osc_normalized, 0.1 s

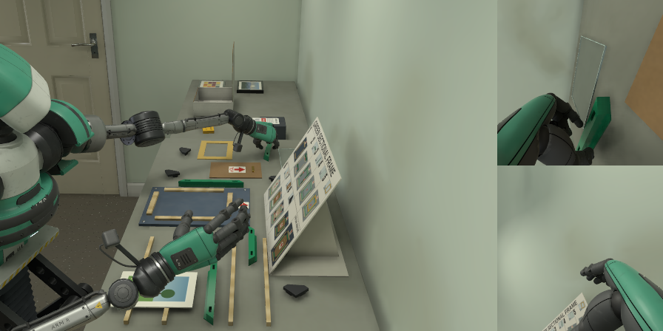R 566 -87 277, 10 98 17, 91 -16 38, 96, tips 15 -12 123, 21 106 124, 4 106 125, -13 107 122, -28 104 102. L 498 857 27, -3 67 -74, -99 -10 -6, 20, tips 15 -22 124, 15 -71 125, 6 -43 74, -10 -40 66, -22 -39 60. Base. Camera 815 -914 760, -20 89 -41, 98 22 2

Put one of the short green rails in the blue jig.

[0.000, 0.000, 0.000, 0.000, 0.000, 0.000, -1.00, 0.000, 0.000, 0.000, 0.000, 0.000, 0.000, 0.000, 0.000, 0.000, 0.000, 0.000, 0.000, 0.000, 0.000, 0.000, -0.003, -0.003, -0.004, 0.000, 0.000, 0.000, 0.58, 0.000, 0.000, 0.000, 0.000, 0.000, 0.000, 0.000, 0.000, 0.000, 0.000, 0.000, 0.000, 0.000, 0.000, 0.000, 0.000, 0.000, 0.000]
